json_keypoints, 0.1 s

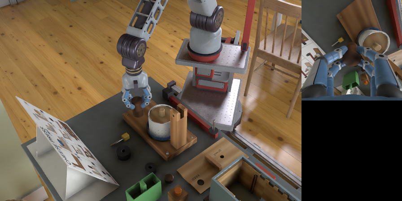R 839 -158 205, 1 -1 -100, -42 91 -1, 19, tips 20 -17 145, 18 18 145, -18 18 145, -18 -19 145. Base. Camera 1705 223 1087, -69 -26 -68, -30 95 -5
{"arm": {"points": [837.5, -157.4, 324.5, 846.8, -176.0, 204.7, 830.2, -140.1, 204.3], "thumb": [20.1, -17.0, 144.6], "index": [18.4, 18.5, 145.3], "middle": [-18.4, 18.4, 145.3], "ring": [-18.4, -18.6, 145.4]}, "base": [0.0, 0.0, 0.000]}

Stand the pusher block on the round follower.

{"arm": {"points": [819.3, -119.2, 351.5, 825.0, -130.6, 231.5, 814.5, -107.9, 231.5], "thumb": [18.1, 10.0, 130.6], "index": [18.4, -22.5, 120.3], "middle": [-18.4, -22.3, 119.9], "ring": [-18.4, 22.7, 120.0]}, "base": [0.0, 0.1, 0.000]}
